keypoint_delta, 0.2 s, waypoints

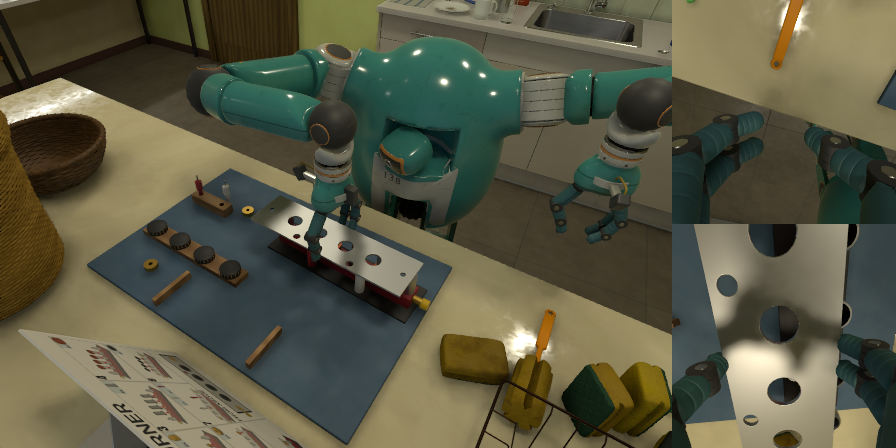R 7 543 562, 2 100 2, 57 -3 82, 84, tips 0 -52 146, 12 49 147, -12 49 147. L 438 493 541, 0 100 0, -96 0 28, 32, tips 0 25 145, 12 -24 147, -12 -24 147. Base. Camera 683, 2 67 74, 100 -2 0

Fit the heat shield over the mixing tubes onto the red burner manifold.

R517500525508500513491500489t500539493i500468495m500470495 L500500500496500502504500499t500500500i500500500m500500500 B500500500
